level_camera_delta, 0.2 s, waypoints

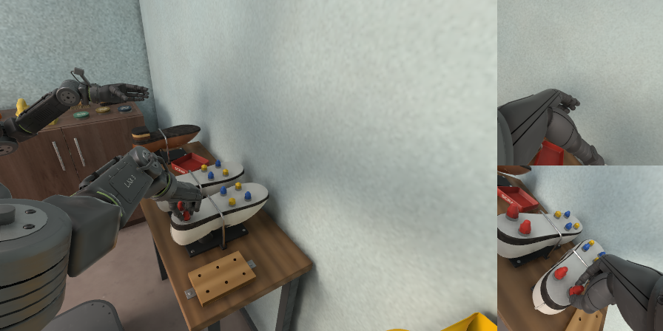R -138 456 500, 0 100 0, 73 0 69, 6, tips 12 26 104, 13 52 105, 5 37 52, -9 36 47, -18 35 43. L -369 291 900, 93 9 -36, -36 -2 -93, 81, tips 13 10 103, 18 -89 104, 3 -89 105, -11 -90 102, -24 -88 86. Base. Camera 592, 2 53 85, 100 -3 0

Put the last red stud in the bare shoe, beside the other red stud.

R499500500499480500502t500499500i499502500m500500500r500499500l500500500 L500500500500500500500 B500500500
